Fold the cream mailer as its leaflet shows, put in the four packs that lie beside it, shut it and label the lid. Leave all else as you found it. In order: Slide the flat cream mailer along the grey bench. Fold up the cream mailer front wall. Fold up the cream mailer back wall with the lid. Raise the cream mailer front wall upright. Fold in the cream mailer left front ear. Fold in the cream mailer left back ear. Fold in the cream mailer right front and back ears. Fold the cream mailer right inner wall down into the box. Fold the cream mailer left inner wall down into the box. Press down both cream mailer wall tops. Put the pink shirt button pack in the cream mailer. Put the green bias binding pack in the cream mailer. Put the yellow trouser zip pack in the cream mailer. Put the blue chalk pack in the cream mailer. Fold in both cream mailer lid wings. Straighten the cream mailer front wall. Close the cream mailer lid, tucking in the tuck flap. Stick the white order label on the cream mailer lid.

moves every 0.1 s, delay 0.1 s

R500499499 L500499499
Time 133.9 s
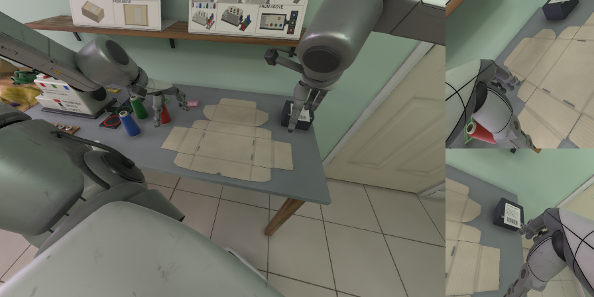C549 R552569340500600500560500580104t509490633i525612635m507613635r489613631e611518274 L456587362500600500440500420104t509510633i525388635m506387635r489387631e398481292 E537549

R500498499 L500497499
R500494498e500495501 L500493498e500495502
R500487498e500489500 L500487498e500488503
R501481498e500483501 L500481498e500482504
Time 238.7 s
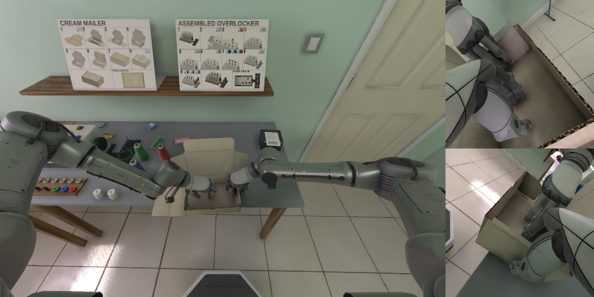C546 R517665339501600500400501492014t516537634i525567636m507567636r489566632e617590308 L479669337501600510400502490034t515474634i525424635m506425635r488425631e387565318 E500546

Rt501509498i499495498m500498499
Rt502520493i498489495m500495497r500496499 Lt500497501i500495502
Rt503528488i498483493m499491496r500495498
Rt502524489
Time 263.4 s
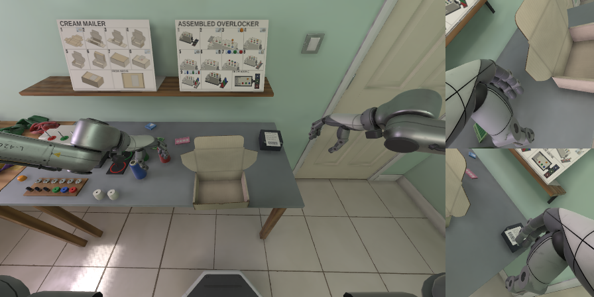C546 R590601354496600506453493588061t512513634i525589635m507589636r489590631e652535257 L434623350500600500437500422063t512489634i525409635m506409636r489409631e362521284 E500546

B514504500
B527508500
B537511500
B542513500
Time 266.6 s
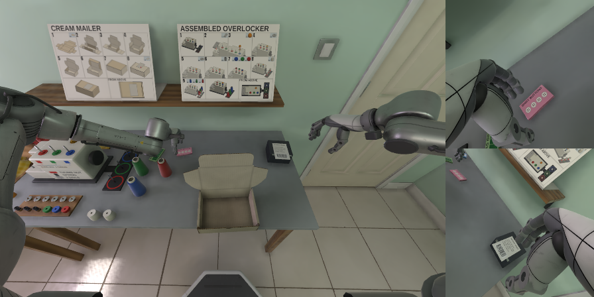C546 R590602354496600506453493588061t512513634i525589635m507589636r489590631e652535257 L442649396500600500502500400063t512489634i525409635m506409636r489409631e386549319 E500546

L506531530500487500500
L505532527501488501500e535531517
L503532520501491501500
L501531512501494500500
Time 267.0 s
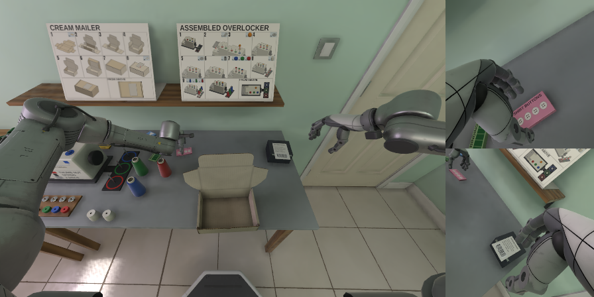C546 R590601354496600506453493588061t512513634i525589635m507589636r489590631e652534256 L444663408500600499520499402063t512489634i525409635m506409636r489409631e400563326 E500546

L500524505
L500515501
L500507500
L499502499
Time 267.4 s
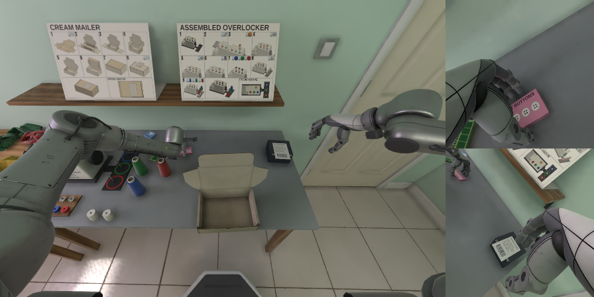C546 R590601354496600506453493588061t512513634i525589635m507589636r489590631e652534256 L444670410500600500523499403063t512489634i525409635m506409636r489409631e404569326 E500546

hold
Lt501496500i500502500m501502500r500502500
Lt501493500i500506500m501506500r500505500
Lt502490500i500509500m500509500r500509500
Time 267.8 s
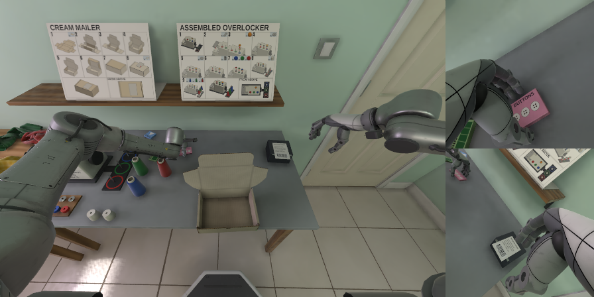C546 R590601354496600506453493588061t512513634i525589635m507589636r489590631e652534256 L444671410500600500523500403061t512487634i525410635m506410635r489410631e404570326 E500546

Lt502489500i500510500m500511500r500510500
Lt502490500i500511500m500512500r500511500
Lt500499500i500501500m500499500r500504500
Lt500493499i499501500m500499500r500501500
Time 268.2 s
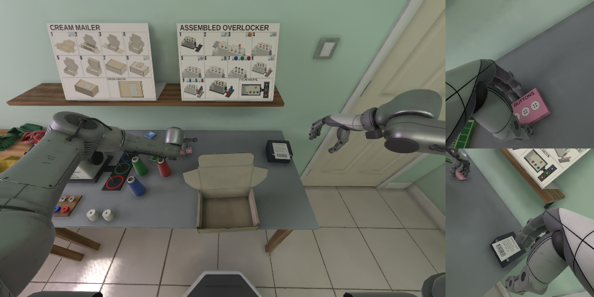C546 R590601354496600506453493588061t512513634i525589635m507589636r489590631e652534256 L444670410500600500523500403046t513481635i525419636m507419636r489420631e404570326 E500546

Lt501486497i499503499m500499499r500501500
Lt501485497i499506499m500501499r500501500
Lt501484497i500509499m500505499
Lt501486498
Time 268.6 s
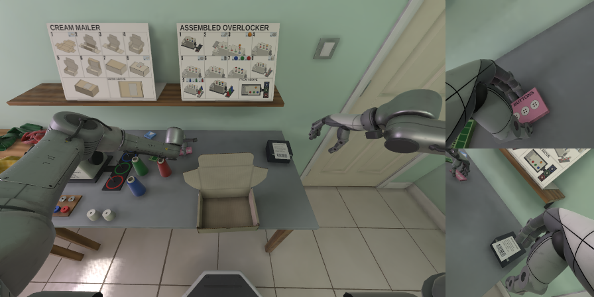C546 R590601354496600506453493588061t512513634i525589635m507589636r489590631e652534256 L444671410500600500523500403045t514479634i525418636m507418635r489419632e404570326 E500546

Lt501486498r500503499
Lt501485497
L501497498t501485497
L506481492500502500500t501485497r500501500e497484502
L513461485501504500500t501485497e491469502
L520447477501505500500t501485497e487459499
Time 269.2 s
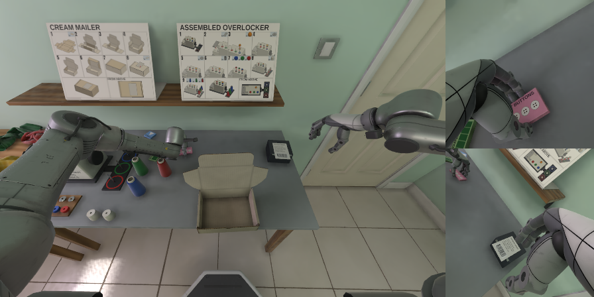C546 R590601354496600506453493588061t512513634i525589635m507589636r489590631e652534256 L446666408500600501521501402045t514479634i525418636m507418635r489419631e401563326 E500546

L527443470501507500500t501485497e488459498
L530444467501508501500t501486497e490460497
L530447466500509500500t501486498e493462496
L531447465499510500500t501486498e497460496
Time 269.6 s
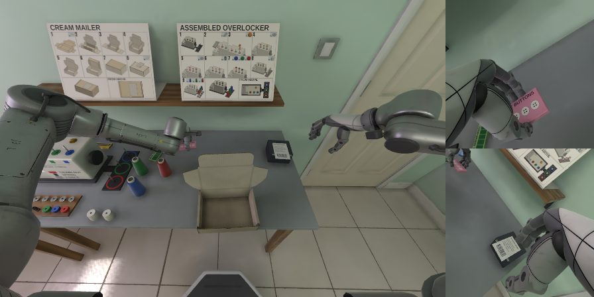C546 R590601354496600506453493588061t512513634i525589635m507589636r489590631e652534256 L456646398500600503512503401045t514479634i525418636m507418635r489419631e397551325 E500546

L533447463499511500500t501485498e500460496
L533449461500511500500t501485497e502464496
L532451461499511500500t501485497e504467496
L534452459499512500500t501485497e507467496
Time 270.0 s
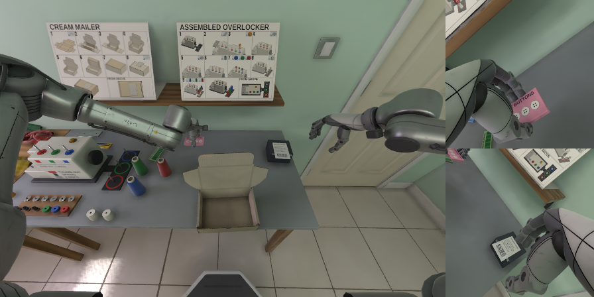C546 R590601354496600506453493588061t512513634i525589635m507589636r489590631e652534256 L470624384500600504498504400045t514479634i525418636m507418635r489419631e395535323 E500546

L535453458499513500500t501486497e508465495
L535455457499514500500t500486497e511465495
L535457456498515500500t500486497
L537460454498516501500t500485498
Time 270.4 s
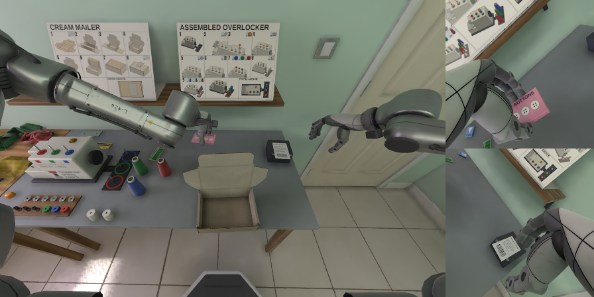C546 R590601354496600506453493588061t512513634i525589635m507589636r489590631e652534256 L484606367501600504480504402045t514479634i525418636m507418635r489419631e398521320 E500546

L538464451498518501500t500485498
L539469447497521501500t500485498e520471496
L540477445497524501500t500485497e523474498
L538493444497528501500t500485497e524486503
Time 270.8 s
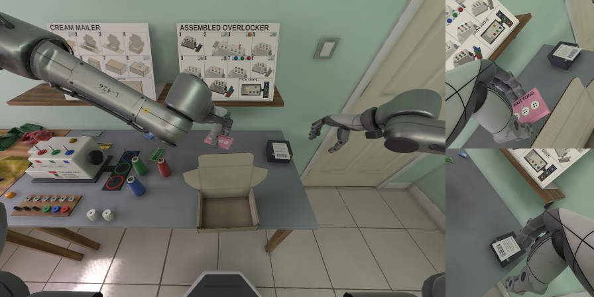C546 R590601354496600506453493588061t512513634i525589635m507589636r489590631e652534256 L500591347500600502455502411045t514479634i525418636m507418635r489419631e404509319 E500546

L535511445497531502500t500485497
L527534453497532502500t500486497
L519551463497530501500t500486497
L509563474498527500500t500486497
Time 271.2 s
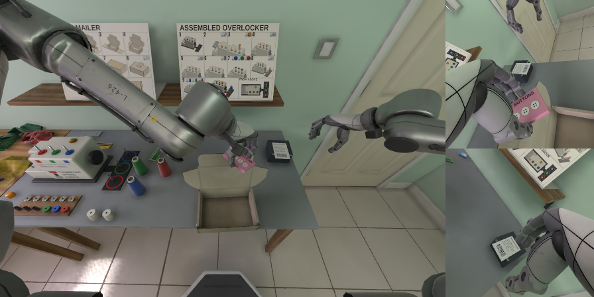C546 R590601354496600506453493588061t512513634i525589635m507589636r489590631e652535257 L515595326497600499423497437045t514479634i525418636m507418635r489419631e414509323 E500546

L503568482499523499500t500485497e504565521
L498571488500520498500t500486498e498567515
L495569492500517498500t500486498
L495545495500510499500t500486498r500502499
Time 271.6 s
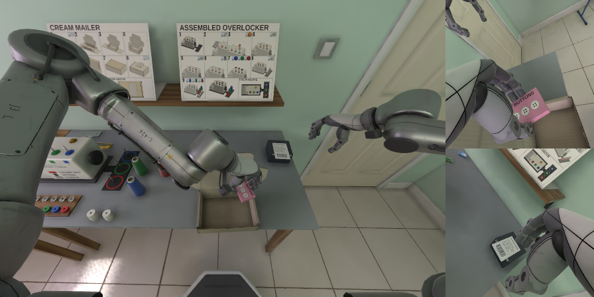C546 R590601354496600506453493588061t512513634i525589635m507589636r489590631e652535256 L517622318496600499406496467045t514479634i525418636m507418635r489419631e417534332 E500546

L497517497t500485497
Lt500485497
L500500499500500499500t500485497r500501500
Lt500485497i499509498
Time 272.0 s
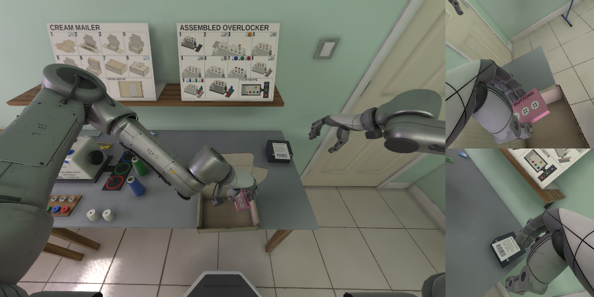C546 R590601354496600506453493588061t512513634i525589635m507589636r489590631e652534256 L516634317497600499403497475045t514479634i525418636m507418635r489419631e416545333 E500546

Lt500486497
L498499499t500486497
Lt500485498
L498511499500502500500t500485498
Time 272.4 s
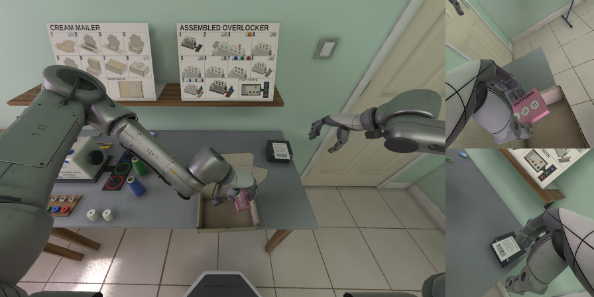C546 R590601354496600506453493588061t512513634i525589635m507589636r489590631e652535256 L516634317497600499403497475045t514480634i525419635m507418635r489419631e416546332 E500546

L495533501500506499500t500485498
L493550501500508498500t500485497
L492556501501507498500t500485497e495549495
L494553500501505498500t500485497e497545494
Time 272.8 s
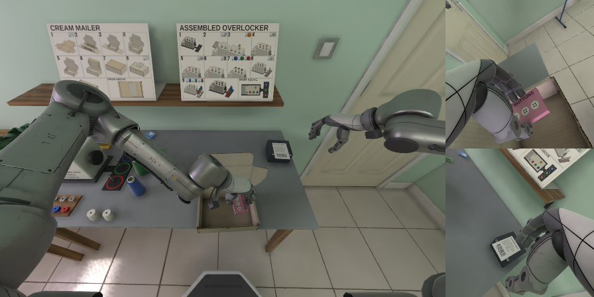C546 R590601354496600506453493588061t512513634i525589635m507589636r489590631e652535257 L515649318498600499401498483045t514479634i525419635m507418635r489419631e413561331 E500546

L497548499500504498500t500485497e499541493
L498539499500502499500t500485497e500534493
L499526499t500485498e500525494
L499513499t500485498
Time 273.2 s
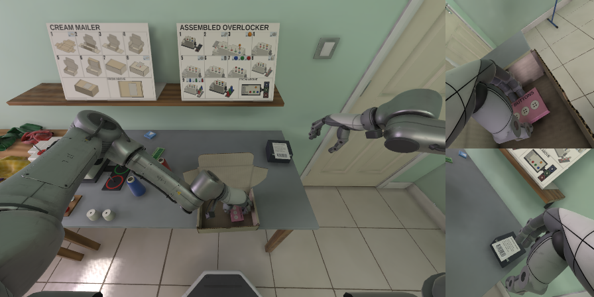C546 R590601354496600506453493588061t512513634i525589635m507589636r489590631e652534256 L514666318500600499401500488045t514479634i525418635m507418635r489419631e414573329 E500546

L499504499t500485497
Lt500485497
Lt500485497
Lt500485497
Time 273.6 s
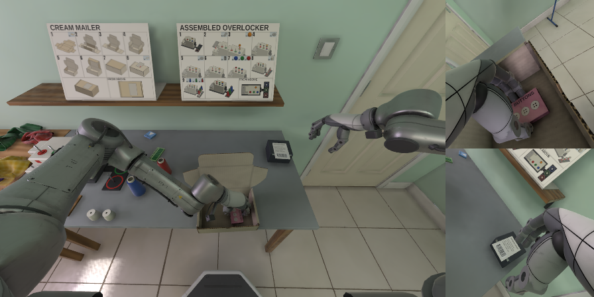C546 R590601354496600506453493588061t512513634i525589635m507589636r489590631e652534257 L514670318500600500401500488045t514479634i525419635m507418635r489419631e413577328 E500546

Lt500493499i500504500m500502500
Lt500499500i500500501m500501500r500501500
Lt500501500i500499500m500499500r500499500
Lm500499500
Lt500501500i500499500m500499500r500498500
Li500499500m500498500r500498500
Lt499504500i500496500m500495500r500496500
Li500495500m500494500
Lt499504500
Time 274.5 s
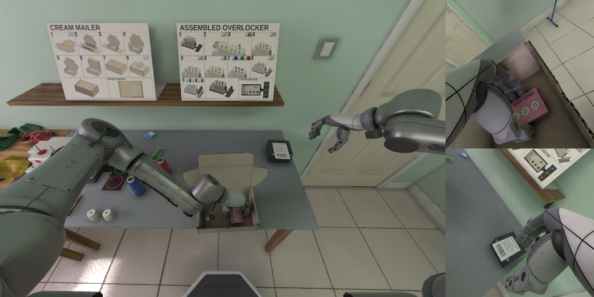C546 R590601354496600506453493588061t512513634i525589635m507589636r489590631e652535257 L514670318500600500401500488052t513483634i525415636m507414635r489415631e413577328 E500546

Lm500497500
L499493499t500501500i500499499m500498500
L499482499t500499500
L499471500t500499500i500501500m500502500r500499500
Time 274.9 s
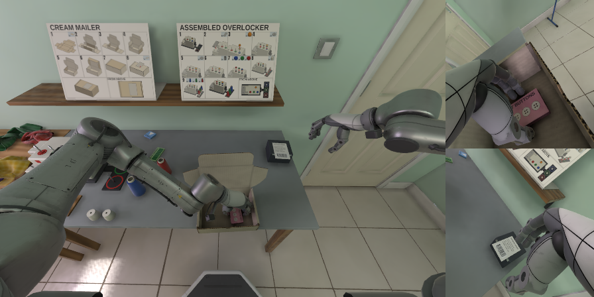C546 R590601354496600506453493588061t512513634i525589635m507589636r489590631e652534256 L514668318500600500401500488058t513486634i525412635m507410635r489414631e413576328 E500546

L498464499
L497463498
L496465499i500501500m500501500
L492459500500501499500t500502500i500499500m500499500r500498500e494457502
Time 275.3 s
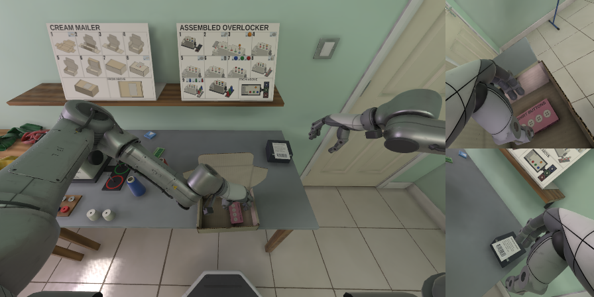C546 R590601354496600506453493588061t512513634i525589635m507589636r489590631e652534256 L513654318500600500401500488056t513485634i525413635m507412635r489413631e412564330 E500546

L484446502500503498500
L478437504500504497500
L475434506500503497500
L472436508500500498500
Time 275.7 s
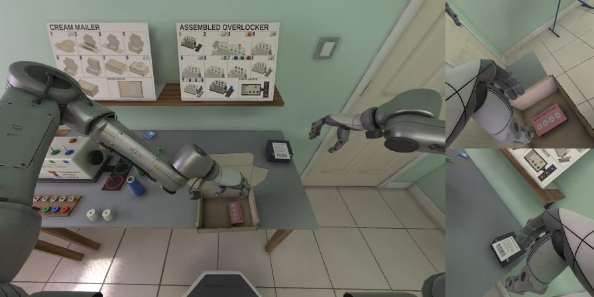C546 R590601354496600506453493588061t512513634i525589635m507589636r489590631e652534256 L507631319504600501400504491059t512487634i525412635m507412635r489411631e405543328 E500546

L469437512500498499500
L466440517500495499500
L463444521499491500500
L459450525499486501500
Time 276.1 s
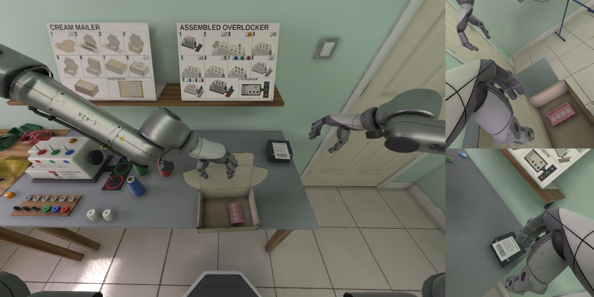C546 R590601354496600506453493588061t512513634i525589635m507589636r489590631e652534256 L492603326506600501401506485059t512487634i525412635m507412635r489411631e392506310 E500546

L456457530499481502500
L453467535499476503500
L450478540499471504500
L448490544499466504500
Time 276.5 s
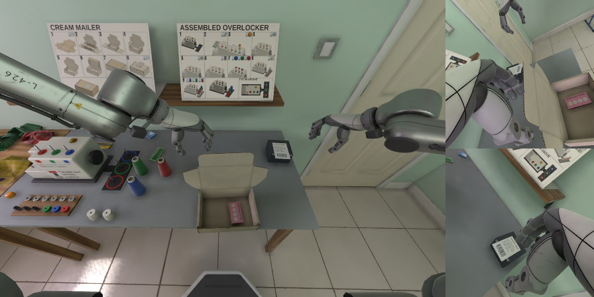C546 R590601354496600506453493588061t512513634i525589635m507589636r489590631e652534257 L476590339504600501409504458059t512487634i525412635m507412635r489411631e388491295 E500546

L449502545498462503500e474520492
L450513544498460503500e467541503
L452521541498460503500e469552511
L455526539499460503500e478548515
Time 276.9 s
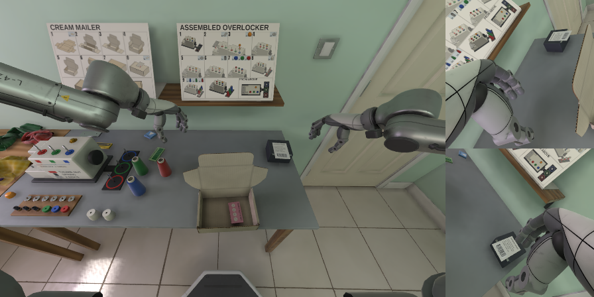C546 R590601354496600506453493588061t512513634i525589635m507589636r489590631e652535257 L453593358500600498449498414059t512487634i525412635m507411635r489411631e376502291 E500546

L458530538500461502500e493537520
L461535537500461501500e504529524
L462539536500460501500e510526528
L463543535500460501500e515528532
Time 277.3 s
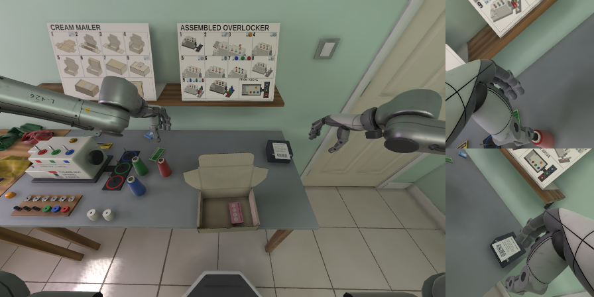C546 R590601354496600506453493588061t512513634i525589635m507589636r489590631e652534257 L439605372501600496496496400059t512487634i525412635m507411635r489411631e374512297 E500546

L463547535500461501500e519530534
L464550534501461501500e523534535
L464553533502460502500e527538536
L466555531502462502500e529544535
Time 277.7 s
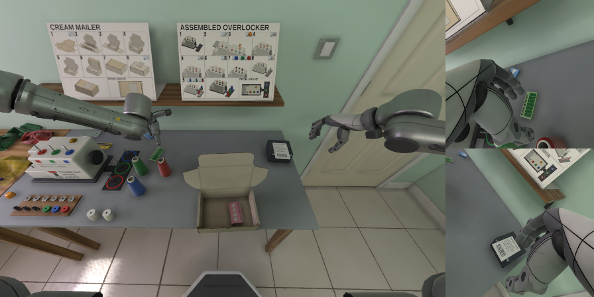C546 R590601354496600506453493588061t512513634i525589635m507589636r489590631e652534256 L424625387503600496550495414059t512487634i525412635m507411635r489411631e381524309 E500546

L469555529502464502500e531546532
L476544521502472502500
L488522509
L496505501501496501500
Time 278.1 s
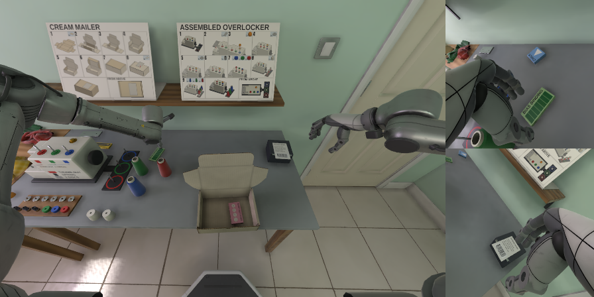C546 R590601354496600506453493588061t512513634i525589635m507589636r489590631e652534256 L413644397503600498583496444059t512487634i525412635m507411635r489411631e391540321 E500546

hold
hold
hold
hold
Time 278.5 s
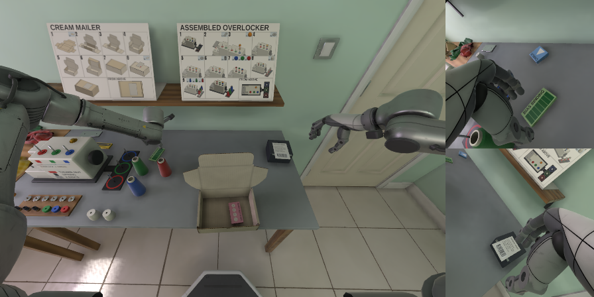C546 R590601354496600506453493588061t512513634i525589635m507589636r489590631e652534256 L413644397502600498583497445059t512487634i525412635m507411635r489411631e392541322 E500546

hold
L499500500
L499500501
L499500500
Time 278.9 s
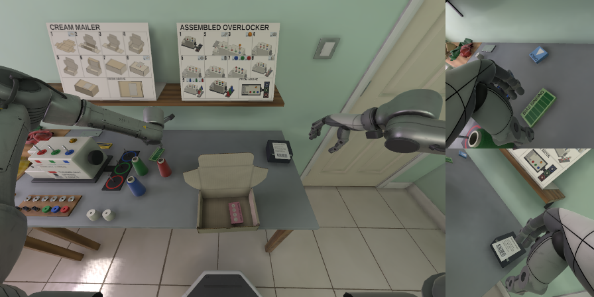C546 R590601354496600506453493588061t512513634i525589635m507589636r489590631e652534256 L413645398502600498583497445059t512487634i525412635m507411635r489411631e392542322 E500546

hold
hold
L492515506501492501500
L485530513501484501500
L483539515501481501500
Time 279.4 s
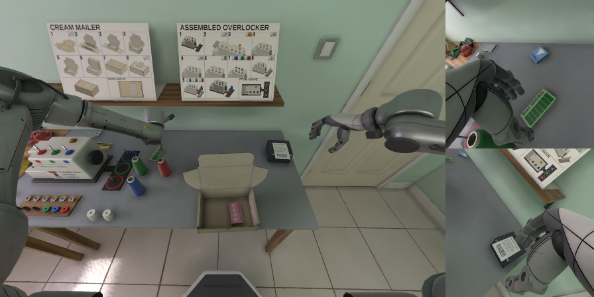C546 R590601354496600506453493588061t512513634i525589635m507589636r489590631e652534256 L411647399502600499585498448059t512487634i525412635m507411635r489411631e394544323 E500546

L484537514501482502500e530540513
L488536510501487502500e529539510
L492533505501492501500e524537507
L495526501501496501500
